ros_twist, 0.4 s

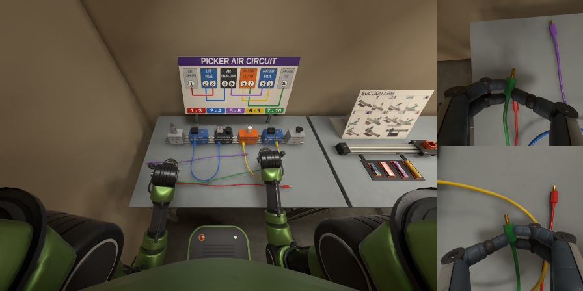R 453 -276 52, 1 -38 -92, -99 -16 6, 6, tips 0 -10 126, 12 12 131, -12 13 130. L 371 258 90, 1 39 -92, 99 -15 -6, 5, tips 0 10 126, 12 -13 132, -12 -13 130. Base. Head 0 56. Camera 103 0 773, 56 0 -83, 0 -100 0

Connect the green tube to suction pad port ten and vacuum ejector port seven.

right_twist: {linear: {x: 0.025, y: -0.066, z: 0.029}, angular: {x: 0.14, y: -0.09, z: 0.59}}
right_gripper: {position: 0.000}
right_thumb: {thumb_x: 0.000, thumb_y: 0.000, thumb_z: 0.000}
right_index: {index_x: 0.000, index_y: 0.000, index_z: 0.000}
right_middle: {middle_x: 0.000, middle_y: 0.000, middle_z: 0.000}
left_twist: {linear: {x: 0.033, y: -0.202, z: 0.093}, angular: {x: -0.07, y: -0.02, z: -0.58}}
left_gripper: {position: 0.000}
left_thumb: {thumb_x: 0.000, thumb_y: 0.000, thumb_z: 0.000}
left_index: {index_x: 0.000, index_y: 0.000, index_z: 0.000}
left_middle: {middle_x: 0.000, middle_y: 0.000, middle_z: 0.000}
cmd_vel: {linear: {x: 0.000, y: 0.000}, angular: {z: 0.000}}
head: {pan: 0.00, tilt: 0.00}
